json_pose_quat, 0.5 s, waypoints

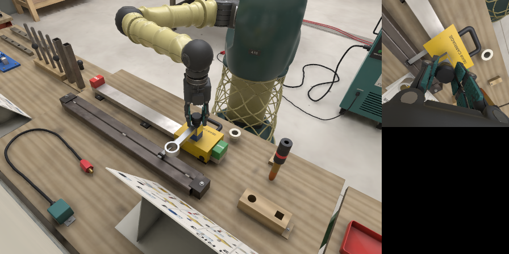R 792 -98 1025, 1 2 -100, -41 91 1, 38. Base. Camera 1385 93 1611, -66 -24 -71, -35 94 1
{"arm": {"position": [0.792, -0.098, 1.025], "rotation": [0.007, -0.209, 0.978, 0.008], "gripper": 0.038}, "base": [0.000, 0.000, 0.000]}

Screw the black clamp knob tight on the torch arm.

{"arm": {"position": [0.791, -0.097, 1.024], "rotation": [0.010, 0.204, 0.979, 0.005], "gripper": 0.027}, "base": [0.000, 0.000, -0.001]}
